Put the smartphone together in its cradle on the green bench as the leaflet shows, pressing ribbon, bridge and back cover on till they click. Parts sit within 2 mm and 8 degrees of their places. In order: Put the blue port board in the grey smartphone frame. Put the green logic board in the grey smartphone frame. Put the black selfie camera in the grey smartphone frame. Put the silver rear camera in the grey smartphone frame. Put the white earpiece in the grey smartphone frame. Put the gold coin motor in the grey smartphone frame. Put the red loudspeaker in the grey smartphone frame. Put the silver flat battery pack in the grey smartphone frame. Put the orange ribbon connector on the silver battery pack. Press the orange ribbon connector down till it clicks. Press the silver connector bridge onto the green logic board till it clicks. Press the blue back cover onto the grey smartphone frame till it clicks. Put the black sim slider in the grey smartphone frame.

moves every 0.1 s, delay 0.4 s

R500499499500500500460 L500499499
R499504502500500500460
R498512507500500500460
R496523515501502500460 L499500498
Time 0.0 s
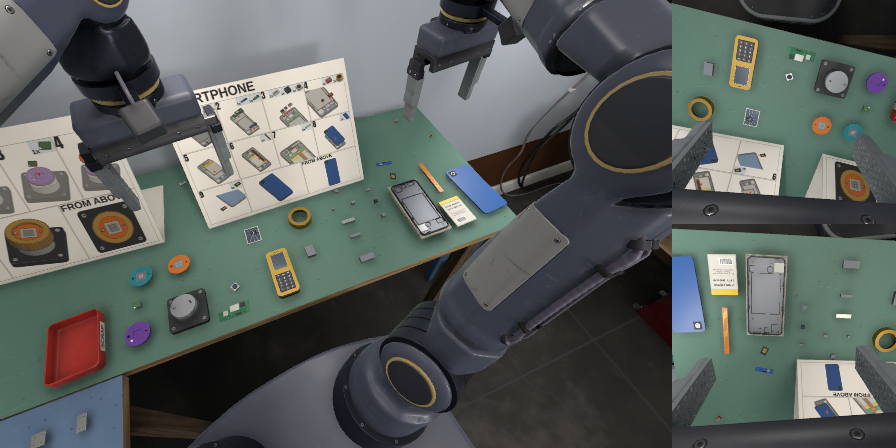C555 R541577369500600500413500451110e554530293 L448574321500600500413500451110e428529247

R494534524502504501460
R492543530503506501460
R491549534503506501460
R491552536504507502464
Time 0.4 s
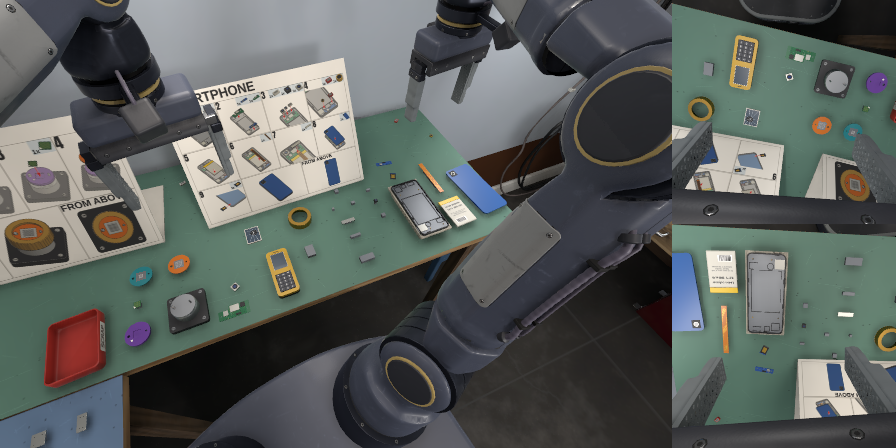C555 R540582373500600500413500451079e552530296 L448574322500600500413500451110e428529247

R491552537504507502500
R492551536504506501500
R491552537504506501500
R491551536504506501500
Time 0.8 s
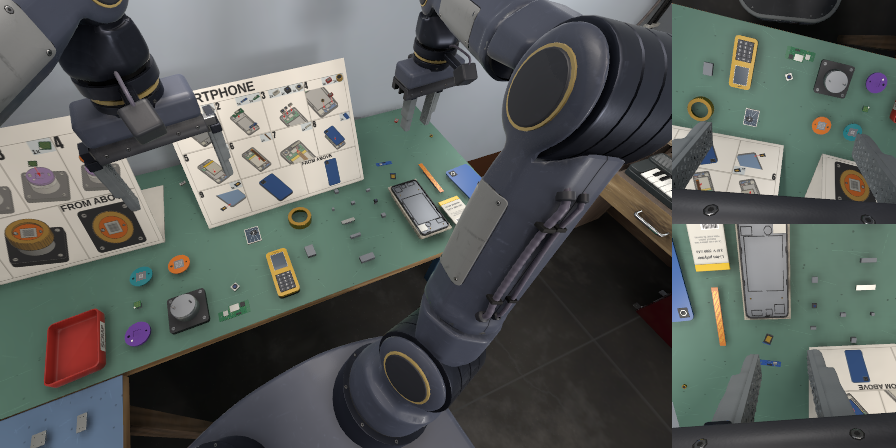C555 R537603387498600504409500459021e543532308 L448574321500600500413500451110e428529247

R491552536504506501500
R492548532504506501500
R494543526504507501500
R495534517504505501500
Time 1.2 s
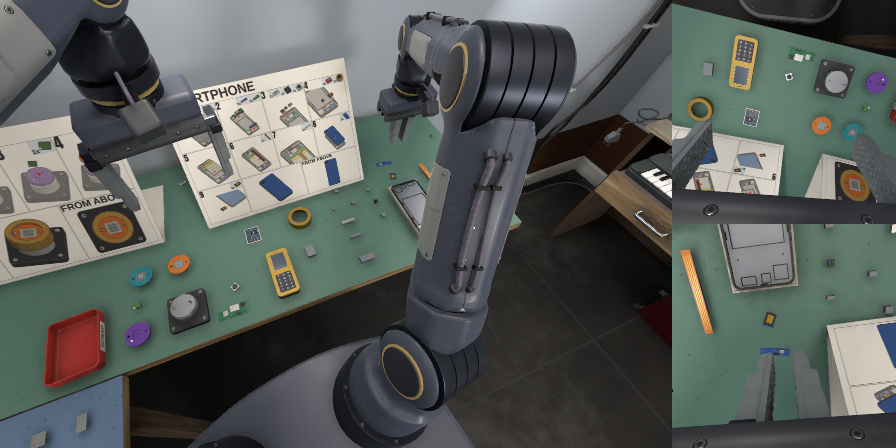C555 R534623401497600507406500467014e537537320 L448574321500600500413500451110e428529246

R497522507
R499511502
R500503500
hold
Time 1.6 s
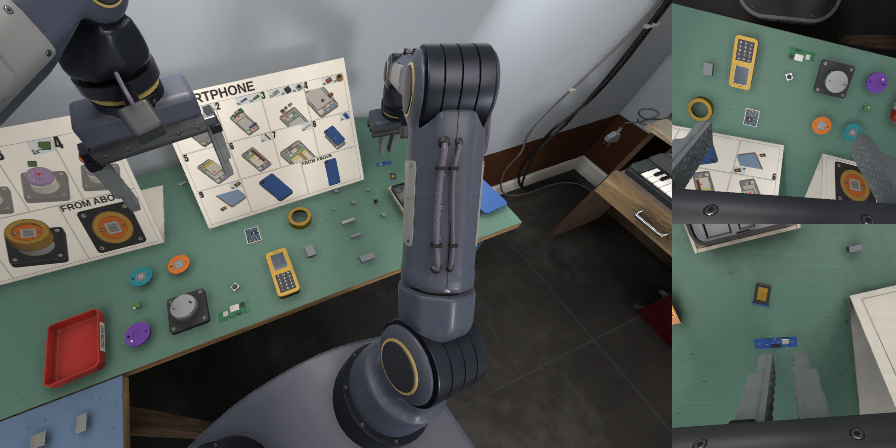C555 R531644414497599512403500476014e530550337 L448574321500600500413500451110e428529246

hold
hold
hold
R499498498
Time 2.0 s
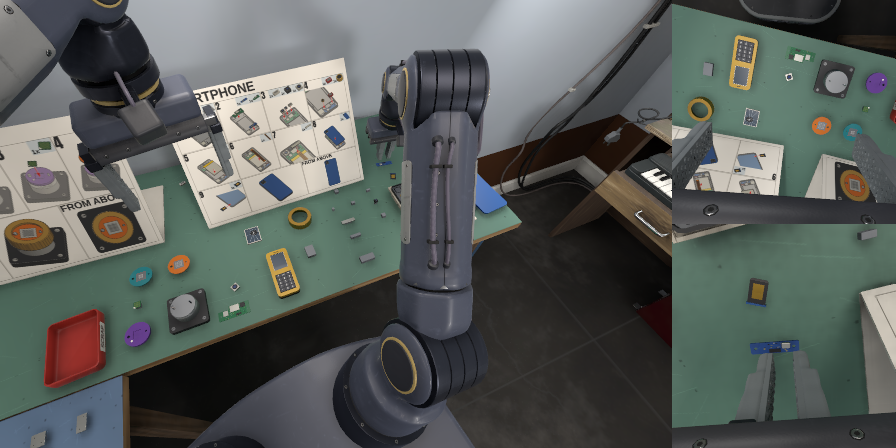C555 R531647415497599514403500476014e530551338 L448574321500600500413500451110e428529246

R499497497
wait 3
R499504502500501500500
R499510504
R499514505
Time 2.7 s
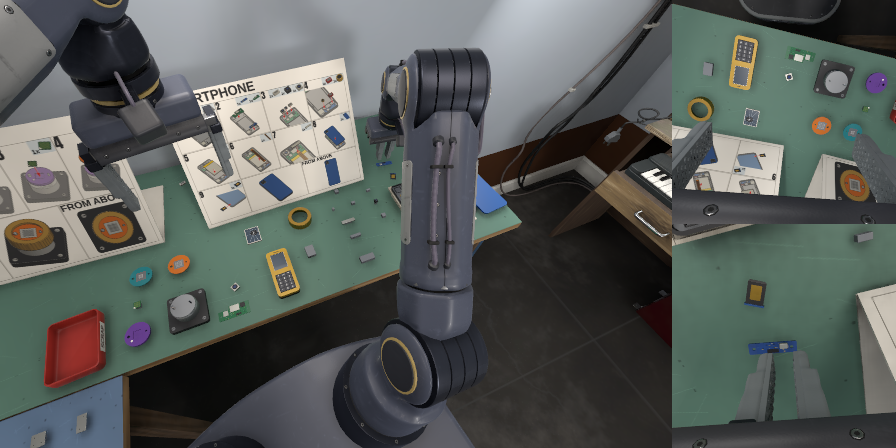C555 R531647415497599514403500476014e530551338 L448574321500600500413500451110e428529246

R498513504
R498510502
R500508500500501500500
R500505499
R500503499
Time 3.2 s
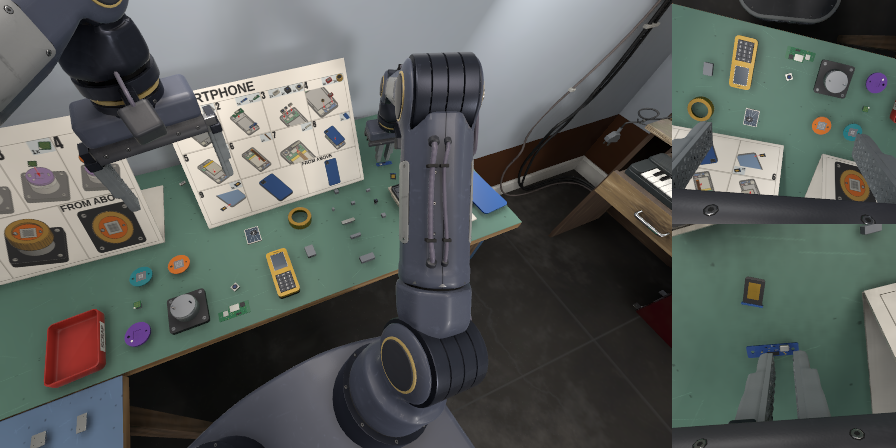C555 R531652417497599513403500477014e529555341 L448574321500600500413500451110e428529246

R500502499
hold
hold
R500500499500500500495
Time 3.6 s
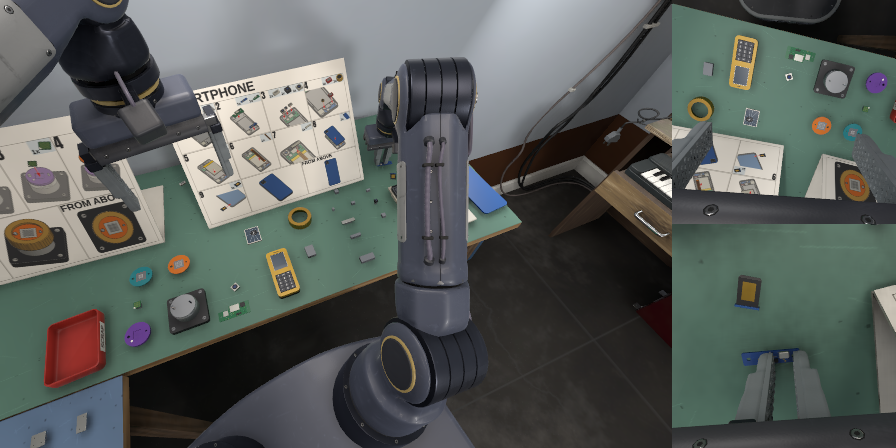C555 R530655417497599513402500478014e529556342 L448574321500600500413500451110e428529246

hold
hold
hold
R499500499501500500497
hold
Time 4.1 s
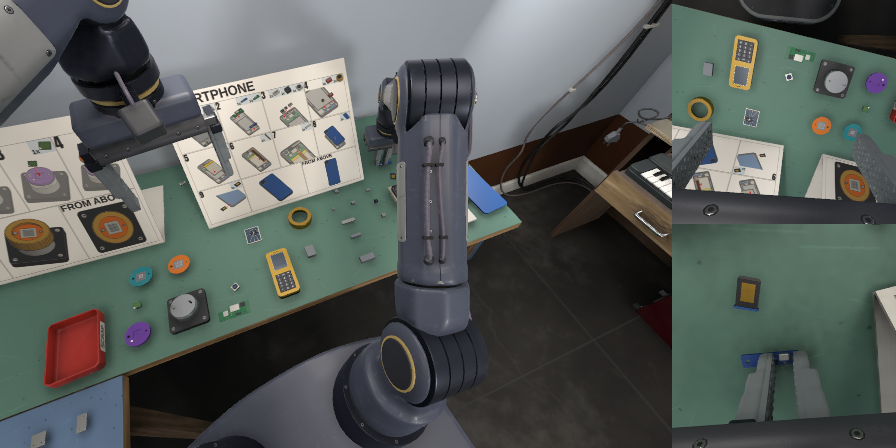C555 R530655418497599513402500478014e529556343 L448574321500600500413500451110e428529246

R500500499500500500500
hold
R500497498
R500492498
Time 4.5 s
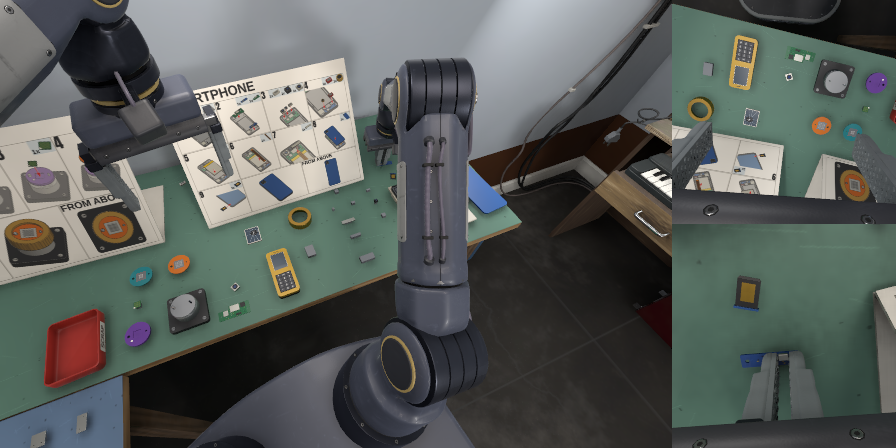C555 R530655418497599514402500478008e529556343 L448574321500600500413500451110e428529246

R500483497
R501473495
R506470484500499500500
R513472468500498500500e509472472
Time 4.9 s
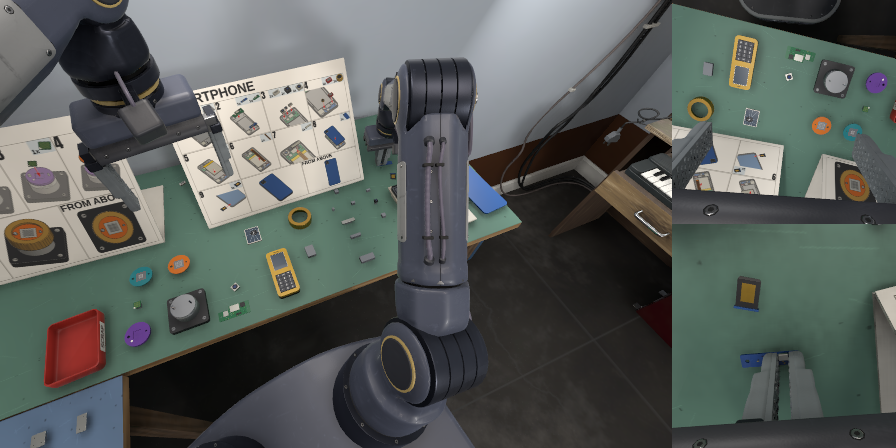C555 R530655417497599513402500478008e529556342 L448574321500600500413500451110e428529246

R518479455500497500500
R520488449500496500500
R522495447500496500500
R522498446500497500500
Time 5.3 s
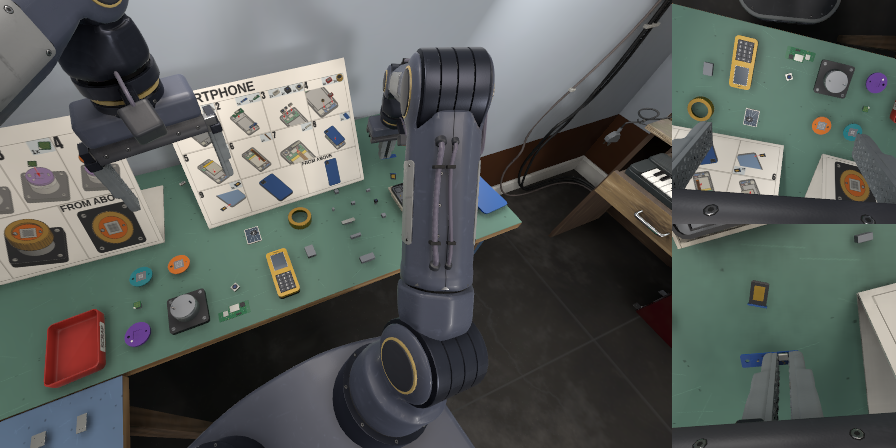C555 R533643410497599514403500477008e532547334 L448574321500600500413500451110e428529246

R521499447499497500500
R521499446499496500500
R521501447500496500500
R521503449500497499500
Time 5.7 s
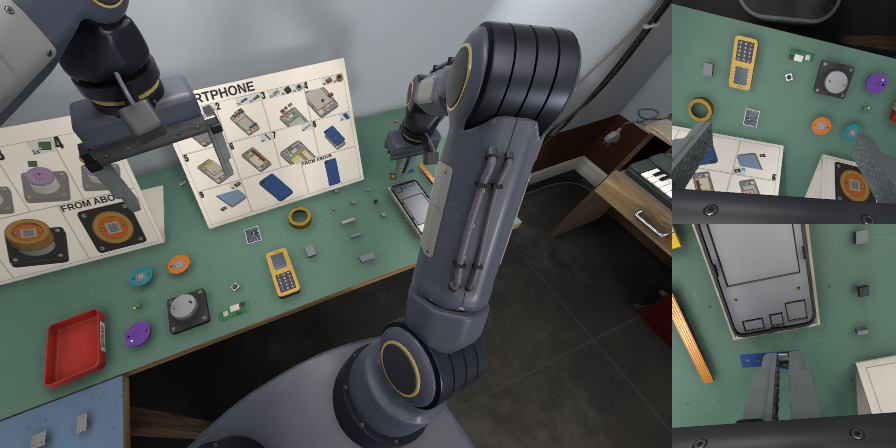C555 R541640392496599514404500472008e539538321 L448574321500600500413500451110e428529247

R518507455499497499500
R513512467499497500500
R508513480499497500500
R504511491
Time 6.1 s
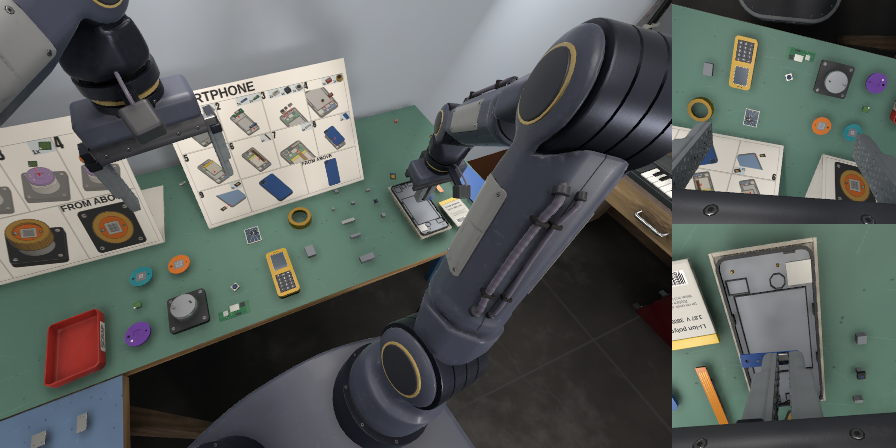C555 R551641367495599514406500467008e551531300 L448574321500600500413500451110e428529247

R501507498
hold
hold
hold
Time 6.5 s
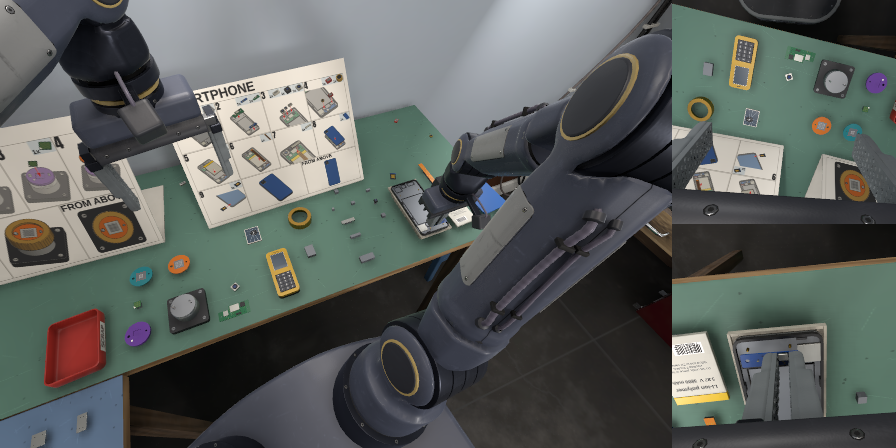C555 R555646358495599513407500463008e553530297 L448574321500600500413500451110e428529247

hold
R500500499
hold
R500501499
R500501499
R500501499
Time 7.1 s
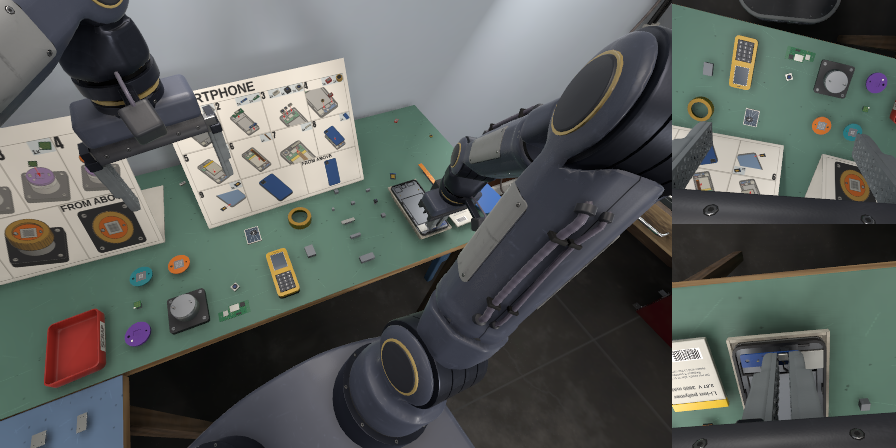C555 R555647358495599512407500463008e553531299 L448574321500600500413500451110e428529247

R500501498
hold
hold
hold
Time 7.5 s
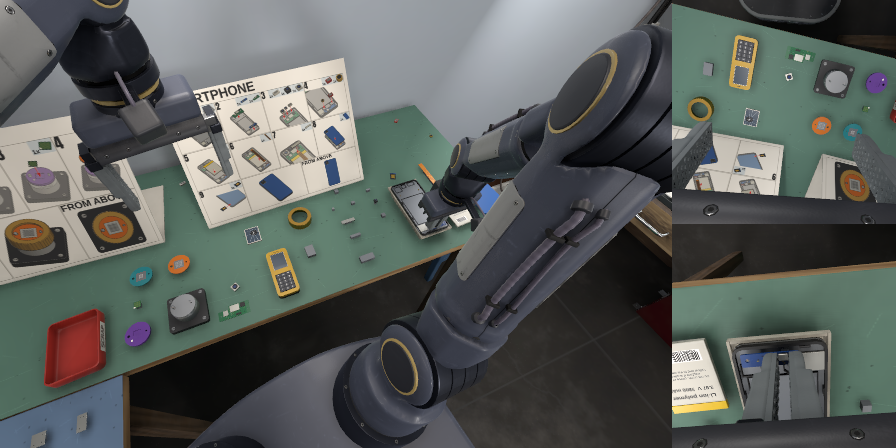C555 R555648358495599513407500463008e552531299 L448574321500600500413500451110e428529247

R499499499501500500505
hold
hold
R500499499
hold
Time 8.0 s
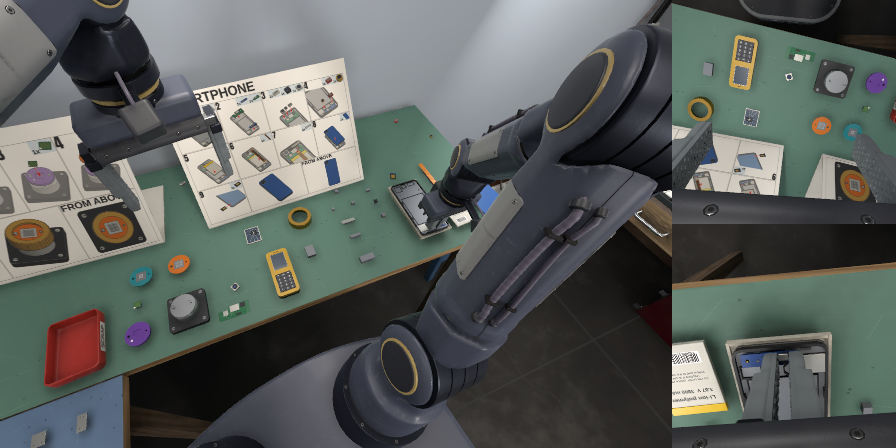C555 R555649358495599513407500463008e552531300 L448574321500600500413500451110e428529247

hold
R500496499
R500493499
R500489499
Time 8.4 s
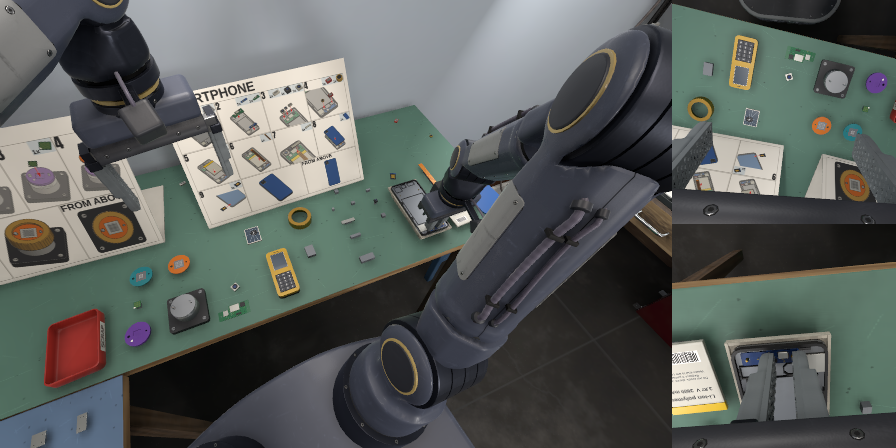C555 R555649358495599513407500463013e552531299 L448574321500600500413500451110e428529247

R500485498
R500487498
R500493499
hold
hold
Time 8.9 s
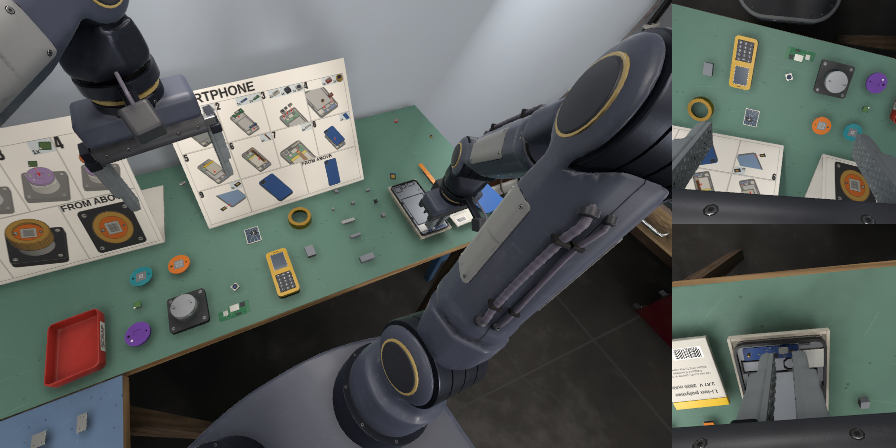C555 R555646358495599513407500463013e553531297 L448574321500600500413500451110e428529247

hold
R496492497500500500527 L493503496
R490486495 L484508493
R475485489 L471514488
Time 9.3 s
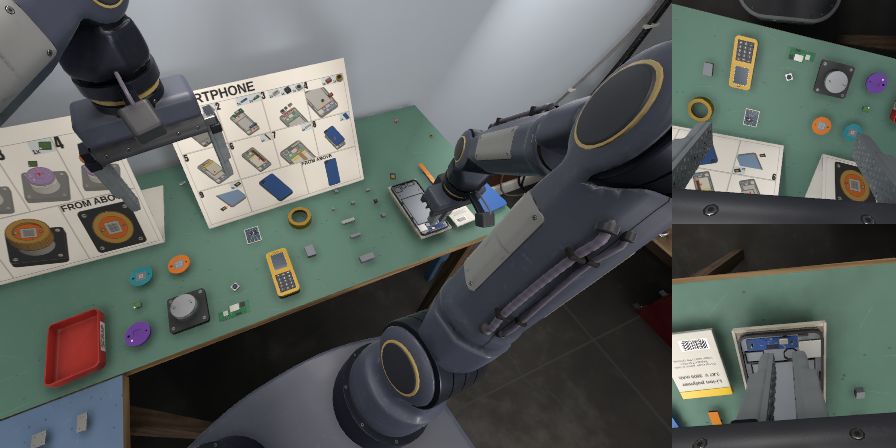C555 R555643358495599513407500463013e555530294 L448574321500600500413500451110e428529247

R461490483501500501500 L462520485
R451494478502500501500 L456523483
R447497476502500501500 L452525481
R445498476502500501500 L450526480
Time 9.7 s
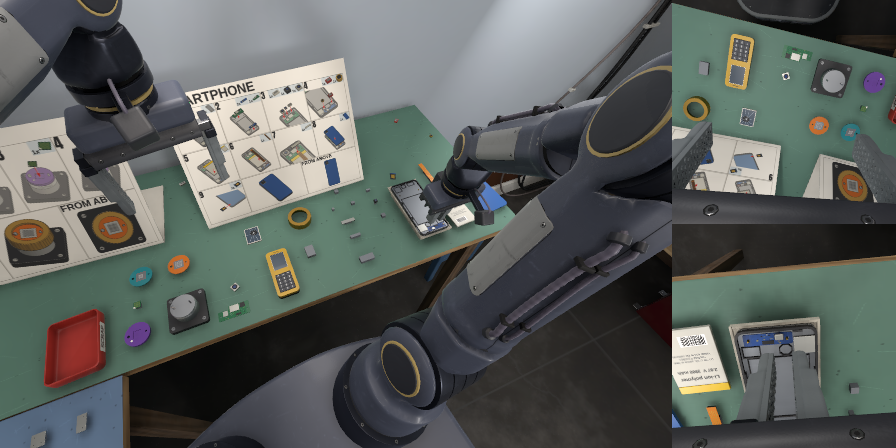C555 R552639357495599513407500463025e557530288 L443577320500600500413500451110e425528243

R444499475 L449527481
R443500475502500501500 L449527481
R444500476 L451526481
R444499476501501501500 L454524482
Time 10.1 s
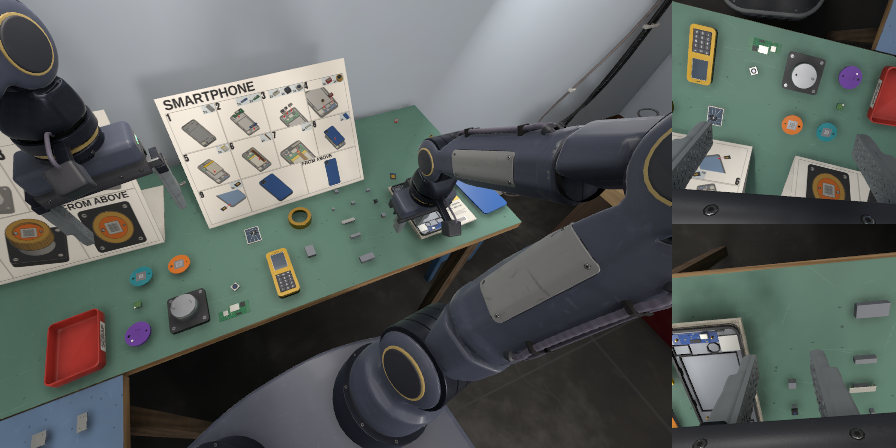C555 R532637348494599516407500463040e561531283 L424587313500600500413500451110e420529234

R445500476501501502500 L458522484
R443500475502500502500 L466518487
R444500475 L478512491
R445499475501500501500 L489505495
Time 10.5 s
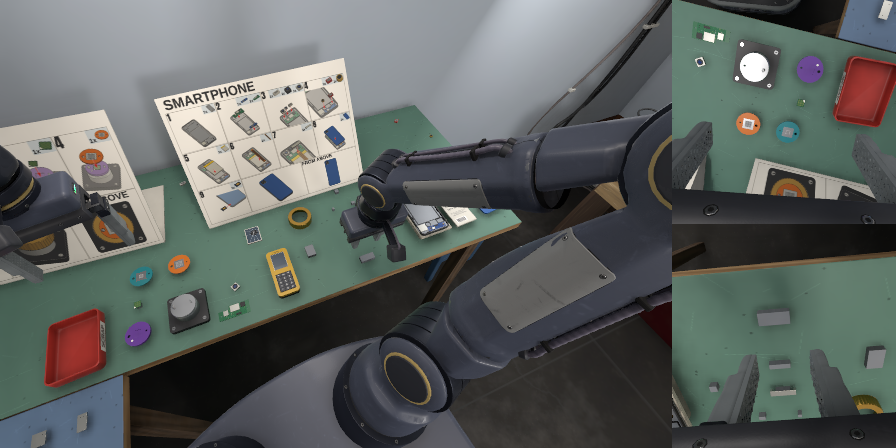C555 R508637338494598518407501463040e558530290 L403599306500600500413500451110e417529229

R445500476501501502500
R444500476502500502500e451500510
R445500476
R444502476501500501500
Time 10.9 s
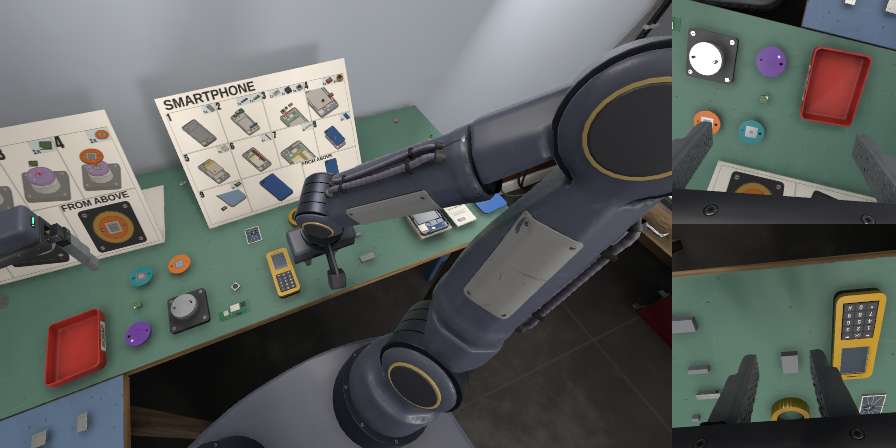C555 R487637329493598521407501463040e548529298 L391606301500600500413500451110e415530229

R447506477501501501500
R456514481502500502500
R469520486502500502500 L501500499
R484520493
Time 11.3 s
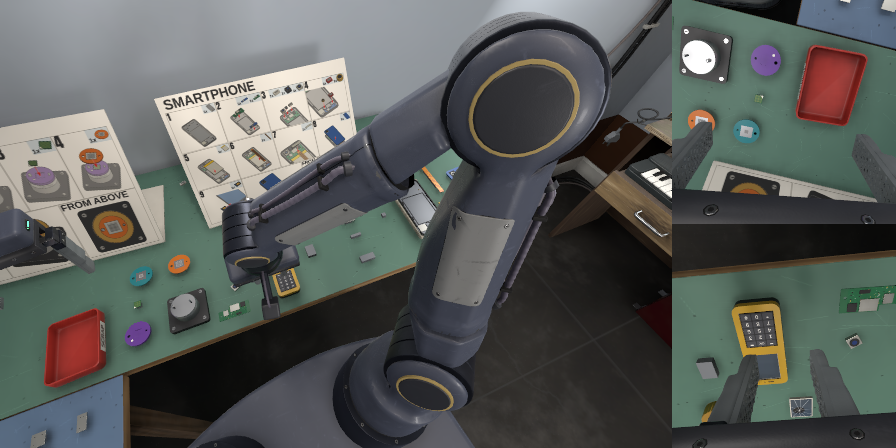C555 R460637318492597523407501464040e522530304 L390606301500600500413500451110e415530229

R495515498
R501507500
hold
hold
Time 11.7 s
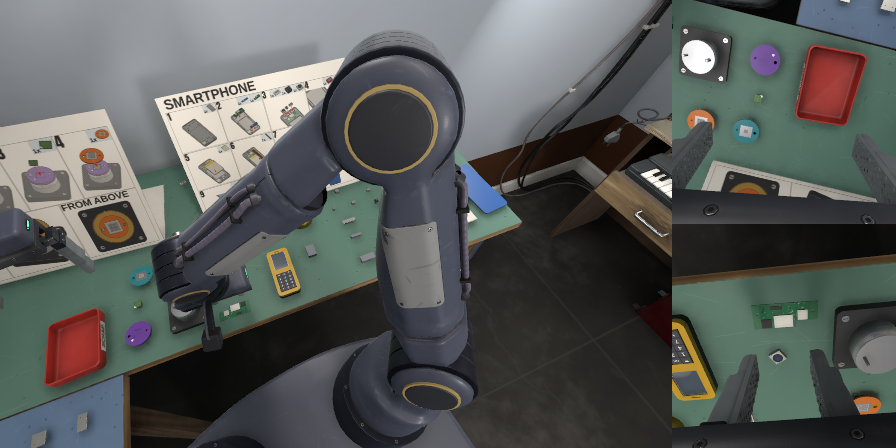C555 R444644311491596526407500464040e504533302 L390606301500600500413500451110e416530229

hold
hold
hold
R502500501 L502498500
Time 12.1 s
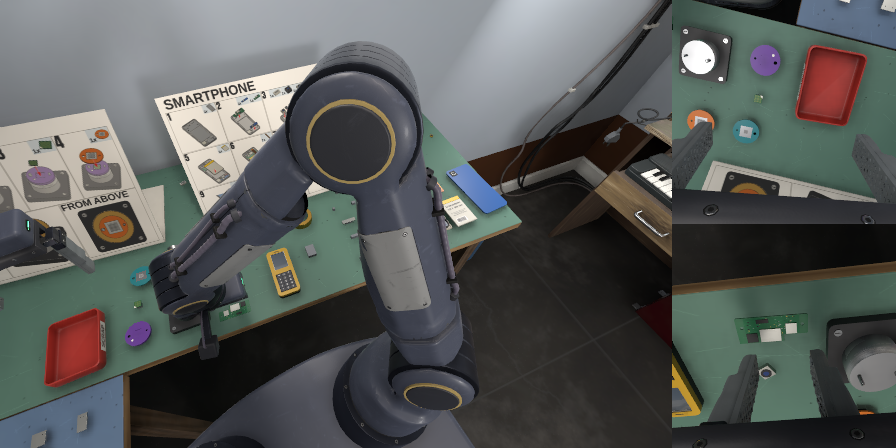C555 R443647311490596526407500464040e503534302 L390606301500600500413500451110e416530229

hold
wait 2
R502505499
R503510498
R503513498
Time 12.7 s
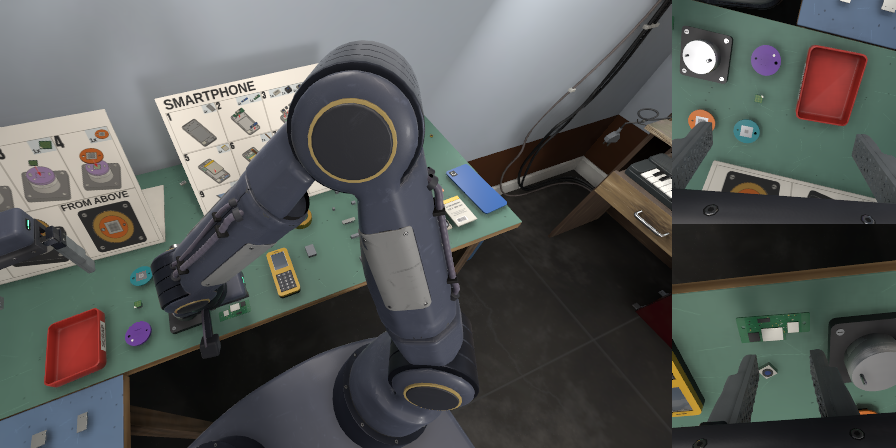C555 R443647311490596526407500464040e503534303 L391606301500600500413500451110e416530229

R502513498500501500500
R502511499
R501508500
R501506500
R501504499
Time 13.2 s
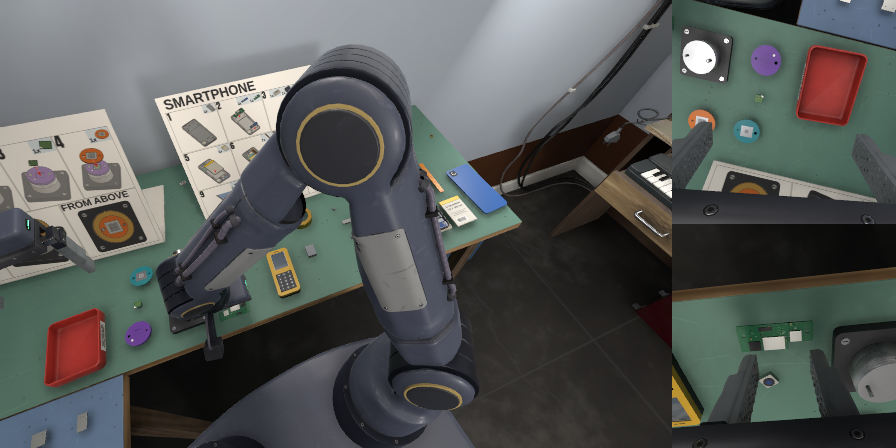C555 R444650311490596526407500464040e501535302 L391606301500600500413500451110e416530229

hold
hold
hold
R501500500500500500495
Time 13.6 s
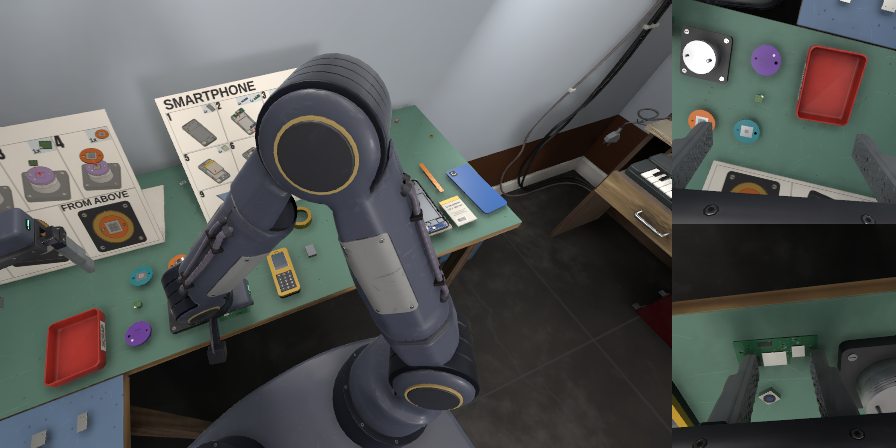C555 R444655311490596526406500465040e497536302 L391606301500600500413500451110e416530229

hold
R501501500500500500495
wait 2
R501500500500500500495
hold
R501500500500500500495
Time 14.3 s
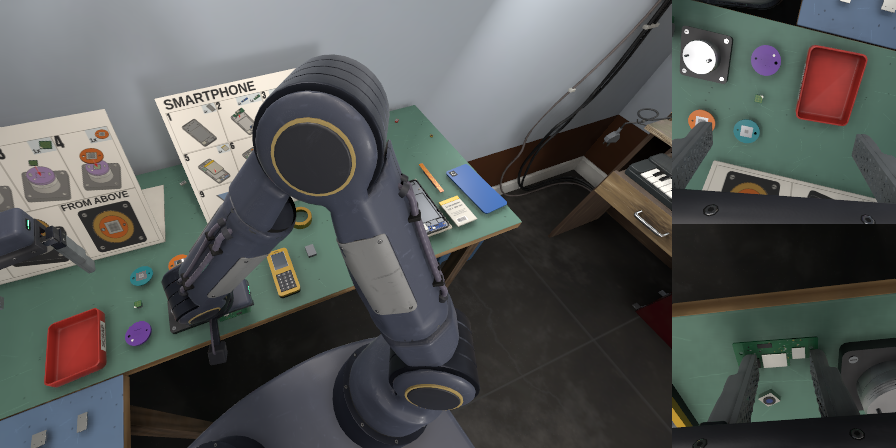C555 R444655311491596526406500465035e497536302 L391606301500600500413500451110e416530229

hold
R501500499500500500495
R501497499500500500504
R501492499
R502482501
R504471503
